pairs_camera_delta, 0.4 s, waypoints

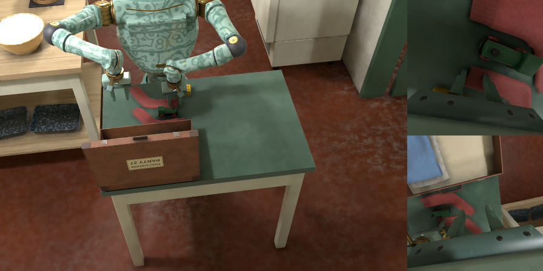R -351 -161 1893, 1 64 77, -99 10 -7, 45. L -137 -156 2124, -3 64 77, -98 12 -13, 37. Base. Camera 1542, -2 -64 -77

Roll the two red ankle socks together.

R: position x=+0 y=+0 z=+0 | L: position x=-2 y=+2 z=+2 grip=-12 | base forward=+0 left=+0 turn_left=+0.0
